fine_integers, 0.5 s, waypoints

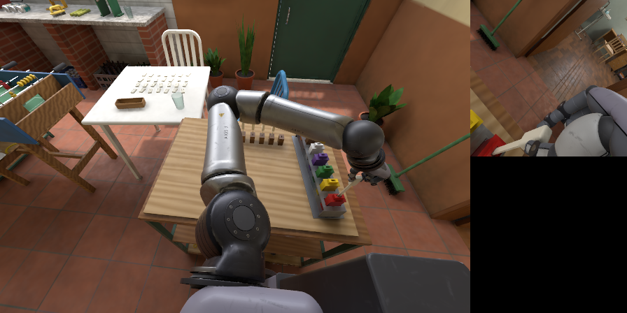R -257 -350 1003, 0 -3 -100, -100 -6 0, 6, tips 14 25 104, 14 50 105, 6 38 52, -8 35 47. Base. Head -85 52. Camera 55 -77 1419, 5 -61 -79, -100 -9 0
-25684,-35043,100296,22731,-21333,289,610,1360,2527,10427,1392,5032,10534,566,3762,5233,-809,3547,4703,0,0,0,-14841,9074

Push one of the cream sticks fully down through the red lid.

-25631,-35125,94783,23012,-21202,276,0,1477,4169,9912,1644,3419,9913,563,3772,5319,-805,3457,4784,21,5,8,-14836,9074
